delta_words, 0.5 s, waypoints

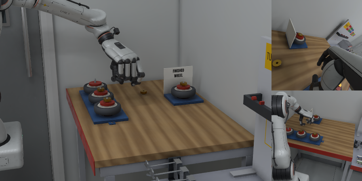R -46 509 1692, 1 100 -4, 80 -3 -60, 23, tips 24 36 154, 24 98 157, 9 62 105, -14 57 94, -31 55 85. Base. Camera 590, -1 30 95, 100 2 0

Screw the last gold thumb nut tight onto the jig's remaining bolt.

R right 38 down 19 away 68 tipaway 1 ccw 34 tipleft 1 close 1t500500500i500500500m500500499r500500500l500500500 B500500500
